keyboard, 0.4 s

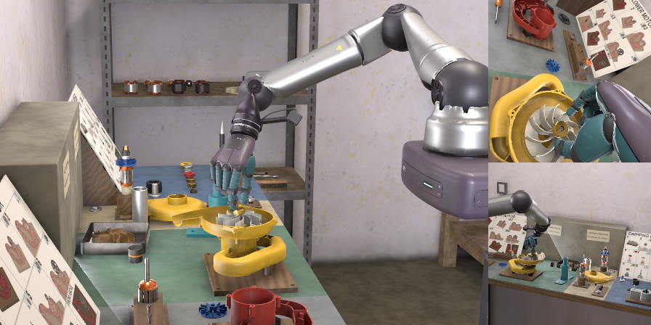R -7 459 1575, 0 100 0, -42 0 -91, 23, tips 15 20 125, 15 73 125, 6 44 74, -10 40 66, -21 39 60. Base. Camera 604, 0 23 97, 100 -1 0

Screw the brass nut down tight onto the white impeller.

> r1 q17
